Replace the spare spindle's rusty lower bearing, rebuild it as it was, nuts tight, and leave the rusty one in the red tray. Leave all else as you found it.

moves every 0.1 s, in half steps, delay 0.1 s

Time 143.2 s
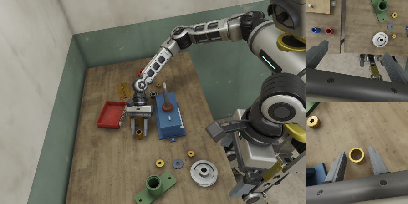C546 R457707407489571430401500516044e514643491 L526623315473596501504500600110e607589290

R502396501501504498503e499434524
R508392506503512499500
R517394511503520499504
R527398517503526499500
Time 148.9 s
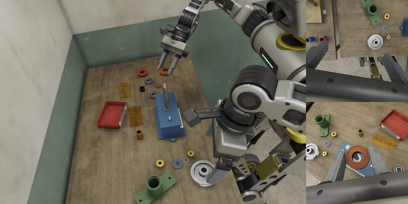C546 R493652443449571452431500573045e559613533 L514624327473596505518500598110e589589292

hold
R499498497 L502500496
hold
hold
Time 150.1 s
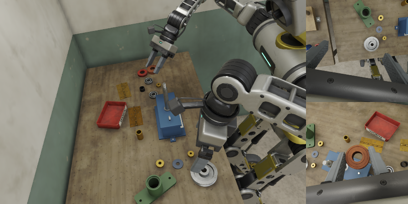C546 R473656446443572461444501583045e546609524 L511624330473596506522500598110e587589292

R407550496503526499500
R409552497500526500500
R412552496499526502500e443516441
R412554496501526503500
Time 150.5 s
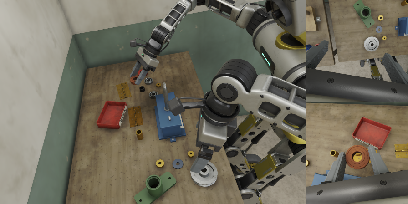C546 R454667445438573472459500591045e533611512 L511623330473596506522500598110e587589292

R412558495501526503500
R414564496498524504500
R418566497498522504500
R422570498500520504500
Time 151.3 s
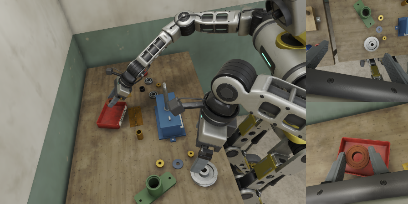C546 R422695443430571490486500599045e518631483 L511624330473596506522500598110e587589292

R495516502500502500500
hold
hold
R500522500
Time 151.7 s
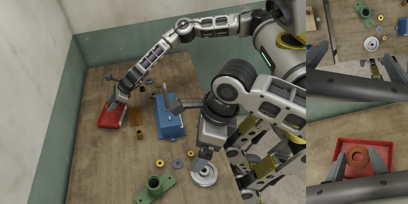C546 R421699443430571490487500599045e517633482 L511623330473596506522500598110e587589292

R500544500
R500560500
R499560502
R502552501
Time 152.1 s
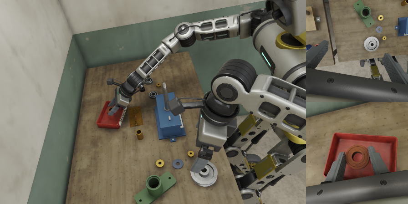C546 R421708443430571490487500599045e518641478 L511624330473596506522500598110e587589292

R500536500
R501518498
hold
hold
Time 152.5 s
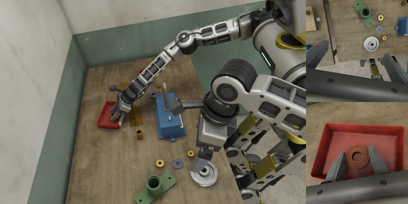C546 R421715443430571490486500599045e518644476 L511623330473596506522500598110e587589292

hold
R499502502500500500512
hold
hold
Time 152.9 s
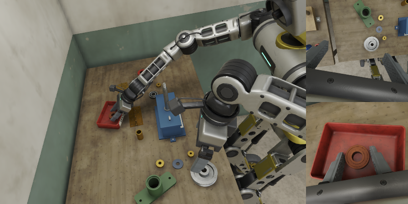C546 R421715443430571490486500599057e518644476 L511623330473596506522500598110e587589292

hold
R502496501
R509476505500498500500
R519452512500496500500
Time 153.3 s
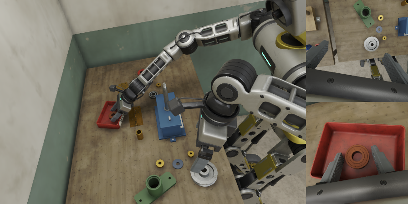C546 R422713443430571490486500599057e518643478 L511624330473596506522500598110e587589292

R541442526501490498500
R564448538499486497503e523436602
R578462545499484497500
R585474549499482497500
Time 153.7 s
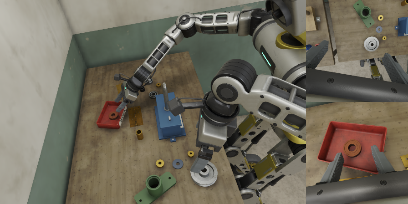C546 R431703449431571485479500598060e520633492 L511623330473596506522500598110e587589292

R587484550500482500500
R586488552500480500500
R588496551500480500500e566482580 Le500502500
R588502553500482500500e572486574
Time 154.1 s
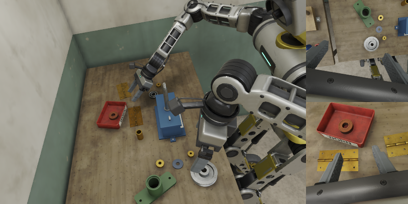C546 R451699461434571475464500593060e535626517 L511624330473596506522500598110e587589292

R588514551498484499503e575502569
R583520548498486499500e576516558
R564532538500490500500
R541536526
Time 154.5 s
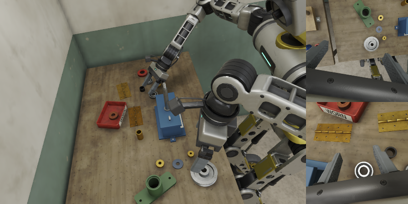C546 R468703471437571469455500590063e550629530 L511623330473596506522500598110e587589292

R519528510
hold
R499500502
R499500502
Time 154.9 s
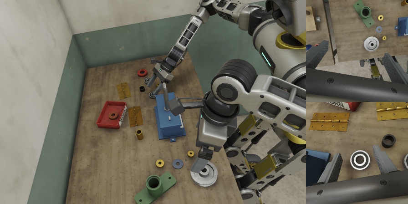C546 R471707473437571468455500589063e552631531 L511624330473596506522500598110e587589292

hold
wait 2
R498500499
hold
hold
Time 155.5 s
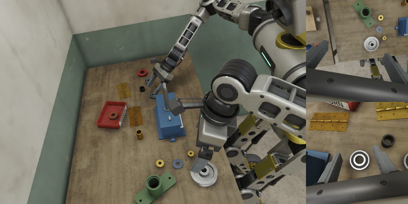C546 R470707473437571468455500589063e552631531 L511623330473596506522500598110e587589292

hold
R501524498
R503546499
R502544501
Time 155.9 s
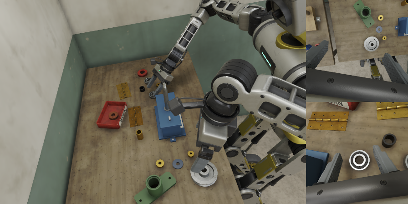C546 R471712473437571468455500589063e551634530 L511624330473596506522500598110e587589292

R499522502
R500508500
R500504500500502500460
R500502500500502500460
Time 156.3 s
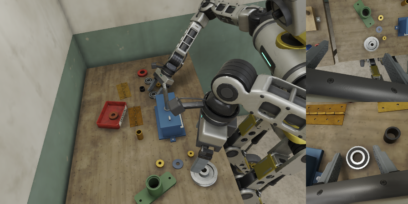C546 R471715473437571469455500590046e551636529 L511623330473596506522500598110e587589292

R500500500500500500460
R500500500500500500490
R500496500500498500490
R504474497500496500490
R505446494501490498500
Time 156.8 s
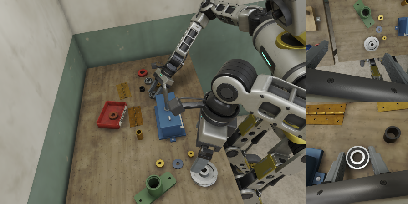C546 R471714473437571468455500589045e551634530 L511624330473596506522500598110e587589292

R512428486505482496500
R517420480505472494500e504428502 Le500500500
R520422479505468494500e510442503
R521426477505464494500e517468507
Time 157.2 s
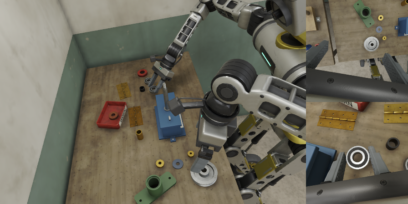C546 R474699470445574461442499581045e553621531 L511624330473596506522500598110e587589292

R523426474505462494500e521494511
R528420467502456496500
R534416466499450497500
R536414462496448498500
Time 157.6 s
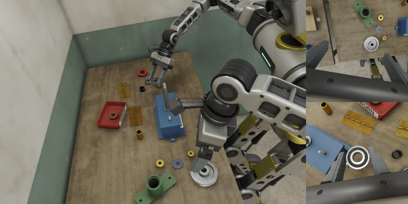C546 R479683464461577450421499561045e557620533 L511623330473596506522500598110e587589292

R534412461493450501500
R535414460492454503500
R537416460492458503500
R538418457491462504500
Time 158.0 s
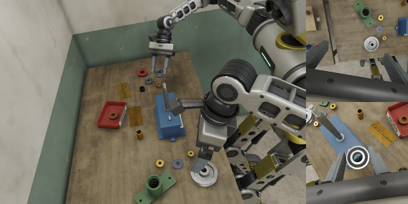C546 R487664456481574436405501530045e556618532 L511624330473596506522500598110e587589292

R537430459491470504500e496482495
R532458465495484502500
R525484475
R512496486
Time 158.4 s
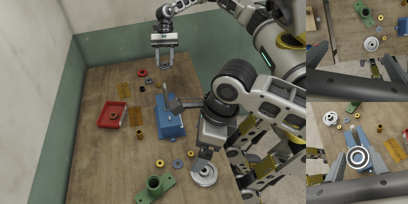C546 R494652448491571430401500512045e555615532 L511623330473596506522500598110e587589292

hold
hold
hold
B500500508
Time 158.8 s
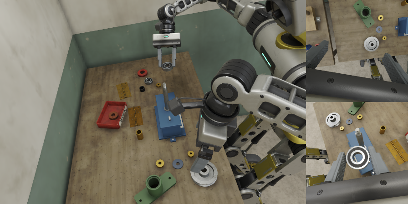C546 R495652447491571430401500513045e555615532 L511624330473596506522500598110e587589292

B500500523
R501500498 L501500498 B500500541
B500500550
R499500497 B500500549
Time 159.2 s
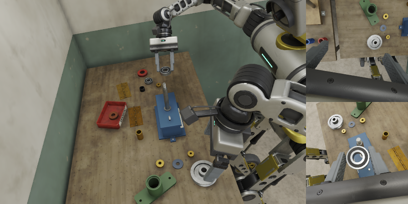C546 R492652435498571429400500503045e543615526 L520624321473596503512500599110e599589290

B500500536
B500500517
R501500503 L499500502
hold
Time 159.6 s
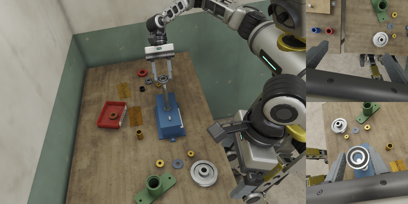C546 R491652428503571429400500496045e536615521 L527624315472596501505500600110e607589290

R501498503
hold
hold
R500500500
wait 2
R501504498
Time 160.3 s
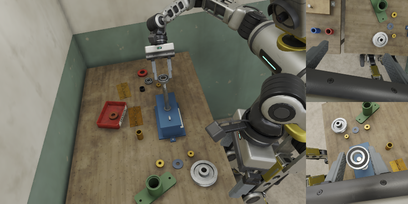C546 R491652428503571429400500496045e536615522 L526624315473596501505500600110e607589290

R501512498
R501526498
R500536500
R500540500
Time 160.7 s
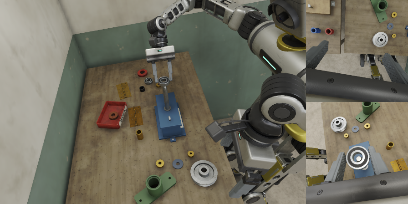C546 R491657428503571429400500496045e536617522 L526624315473596501505500600110e607589290

R500538500
R500530500
R500524500
R500520500
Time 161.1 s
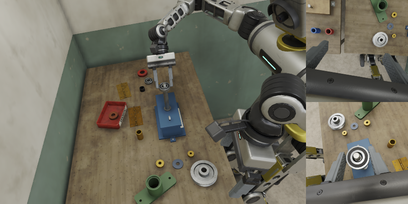C546 R491662428503570429400500496045e536619522 L526623315472596501505500600110e607589290

R500530500
R500538500
R500544500
R501552503
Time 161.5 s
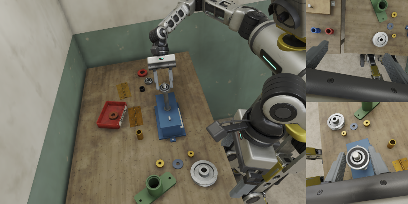C546 R491665427502569428400499496045e536620522 L527624315472596501505500600110e607589290

R501564503
R499580502
R499588502e487514491
R499592502
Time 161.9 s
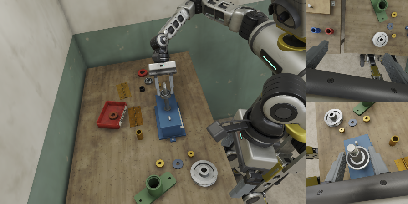C546 R491676427502569428400499496045e534623521 L527623315472596501505500600110e607589290

R501590503
R501582503
R501570503
R501558503
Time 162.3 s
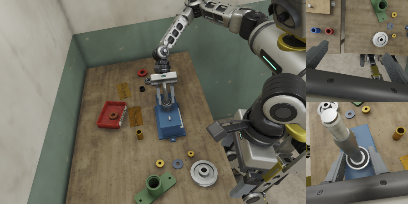C546 R491689427502569428400499496045e532627520 L527623315472596501505500600110e607589290

R501548503
R501542503
R499538502
hold
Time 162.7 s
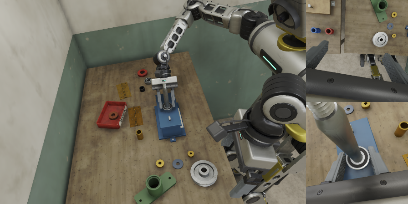C546 R491693427503569428400500496045e532629519 L527623315472596501505500600110e607589290

hold
R501532503
hold
R501528503
R501516503
R501502503505500498517
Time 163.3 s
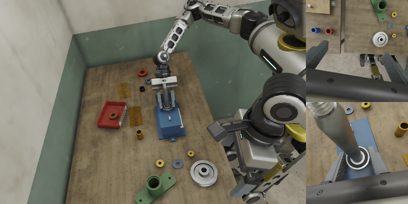C546 R491693427503569428400499496045e532629519 L527623315472596501505500600110e607589290

R501498503
hold
hold
R499496502502500501500
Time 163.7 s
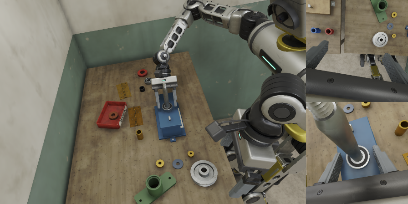C546 R491692428503570429400500496062e532628519 L526623315472596501505500600110e607589290

R497480519
R493460539500502500497
R481444549500504500500
R464440542500508500495
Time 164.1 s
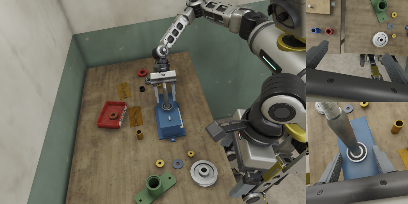C546 R489685435502571429400500497059e537626523 L526623315472596501505500600110e607589290

R442456517500510500500e488480489
R424480490500510500496
R417504461500510500500
R419524444500512500496
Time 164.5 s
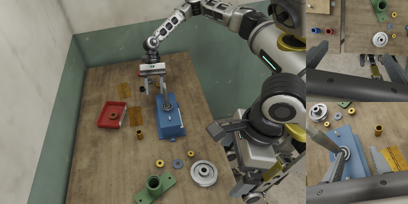C546 R474679433497571429400500505051e530623517 L526623315472596501505500600110e607589290

R429538433500512500500
R439548427500512500497
R450556424502512501500
R460562425501510503500
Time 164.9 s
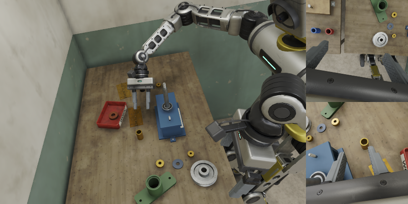C546 R461689418492571430401501513044e518628502 L526623315472596501505500600110e607589290

R474564432499506502500
R485558442
R493536467
hold
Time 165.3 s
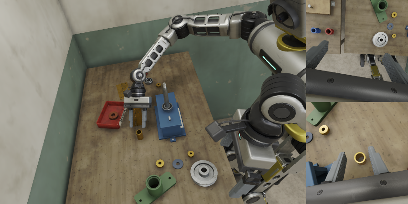C546 R457700407490571430401501515044e512635491 L526624315473596501505500600110e607589290

R500500500
hold
hold
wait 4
R499522502
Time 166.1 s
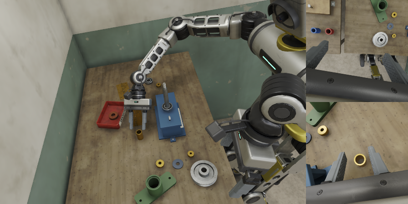C546 R457700407489571430401500515044e512635491 L526624315473596501505500600110e607589290

R499544502
R500554500
R500548500
R499536502
